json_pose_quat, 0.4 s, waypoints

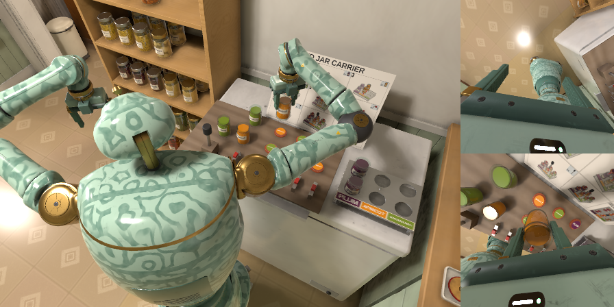R 426 -422 205, 0 0 -100, 13 -99 0, 52. L 420 218 248, 0 0 -100, 0 -100 0, 110. Base. Camera -327 -144 968, 60 -5 -80, -15 -99 -4
{"right": {"position": [0.426, -0.422, 0.205], "rotation": [0.001, -0.998, -0.064, -0.002], "gripper": 0.052}, "left": {"position": [0.420, 0.218, 0.248], "rotation": [0.001, 1.000, 0.001, -0.001], "gripper": 0.110}, "base": [0.000, 0.000, 0.000]}

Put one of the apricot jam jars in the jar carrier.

{"right": {"position": [0.324, -0.533, 0.217], "rotation": [0.000, -0.998, -0.064, 0.001], "gripper": 0.038}, "left": {"rotation": [0.000, 1.000, 0.001, 0.000]}}
